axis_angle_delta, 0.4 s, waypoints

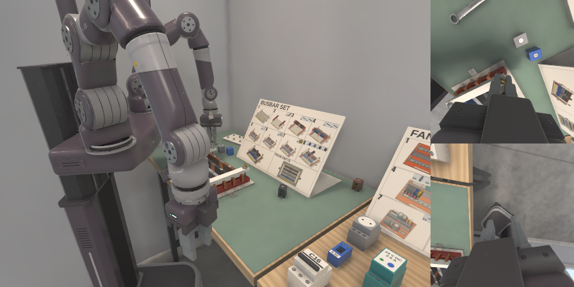R 294 -422 988, 0 0 -100, -64 -77 0, 36. L 336 233 960, 0 0 -100, 98 -17 0, 12. Base. Camera 341 -788 1361, 1 93 -38, 100 -3 -6

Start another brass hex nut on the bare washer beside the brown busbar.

right position: 0.0 0.0 0.0
left position: -0.2 -1.9 -0.4; rotation: 0.07 0.41 -0.91 0.6; gripper: 0.0
base: 0.0 0.0 0.0
